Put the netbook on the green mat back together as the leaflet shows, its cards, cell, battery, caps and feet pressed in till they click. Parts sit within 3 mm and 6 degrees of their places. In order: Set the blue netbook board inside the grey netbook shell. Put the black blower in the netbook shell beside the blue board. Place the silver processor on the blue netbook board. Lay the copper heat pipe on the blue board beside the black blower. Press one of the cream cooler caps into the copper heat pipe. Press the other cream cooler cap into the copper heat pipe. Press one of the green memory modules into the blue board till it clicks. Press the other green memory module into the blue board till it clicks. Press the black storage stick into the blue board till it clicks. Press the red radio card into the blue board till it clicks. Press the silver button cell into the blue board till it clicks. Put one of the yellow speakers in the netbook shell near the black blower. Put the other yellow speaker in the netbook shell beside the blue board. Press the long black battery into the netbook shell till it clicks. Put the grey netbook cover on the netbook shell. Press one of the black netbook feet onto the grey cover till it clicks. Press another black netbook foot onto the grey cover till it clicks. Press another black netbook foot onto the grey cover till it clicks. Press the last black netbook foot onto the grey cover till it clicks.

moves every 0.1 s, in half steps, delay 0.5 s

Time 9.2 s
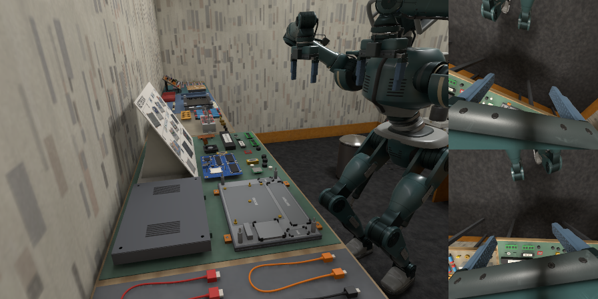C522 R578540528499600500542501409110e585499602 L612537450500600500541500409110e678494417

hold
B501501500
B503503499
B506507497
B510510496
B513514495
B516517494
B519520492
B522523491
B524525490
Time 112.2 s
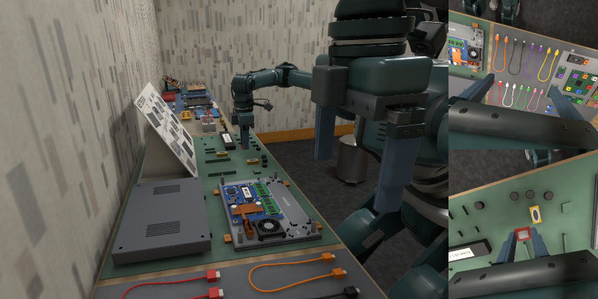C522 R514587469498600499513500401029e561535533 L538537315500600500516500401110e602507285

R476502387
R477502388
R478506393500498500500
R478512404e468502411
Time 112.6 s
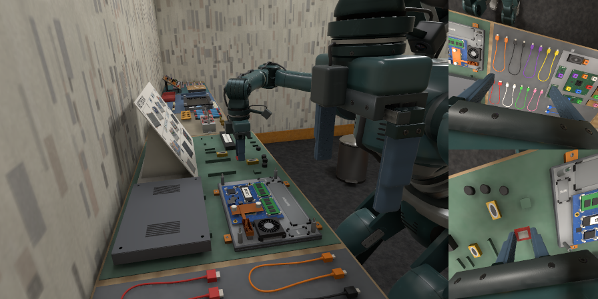C522 R509587445499600499514499401029e543533517 L538536315500600500516500401110e602506285

R485524433e481506438
R492530462e491512468
R496522486498500501500e496512486
Re500500500
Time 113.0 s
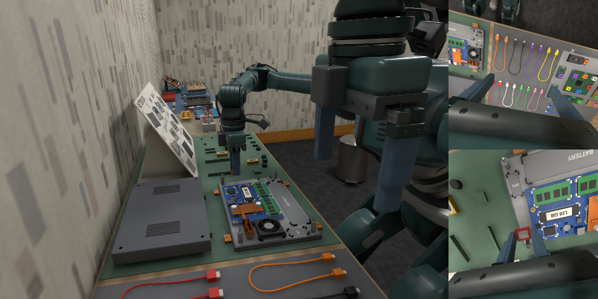C522 R505587421499600499515499401029e530532497 L538537315500600500516500401110e602507285

hold
R501500502
hold
hold
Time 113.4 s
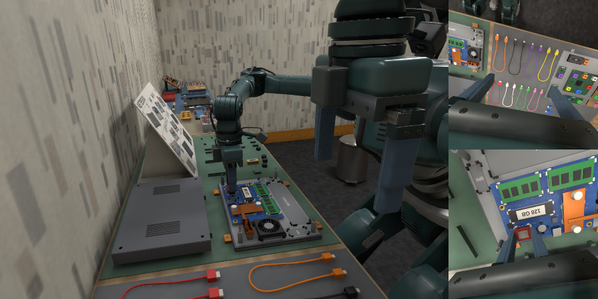C522 R502592409499600499516499401029e525533482 L538537315500600500516500401110e602507285

R500502500
R498504501
R498504501
R500504500
hold
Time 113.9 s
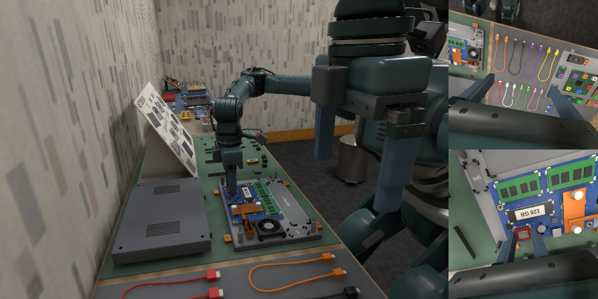C522 R502593409499600498516499401029e525533482 L538537315500600500516500401110e602507285

R500502500
hold
hold
R500500500500500500510
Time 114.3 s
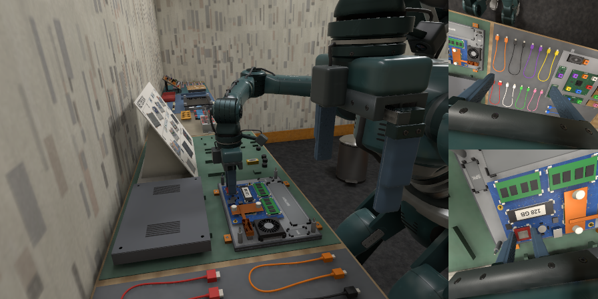C522 R502593409499600498516499401029e525533482 L538537315500600500516500401110e602507285

R500500500500500500504
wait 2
R500498500
R500492500
R500490500
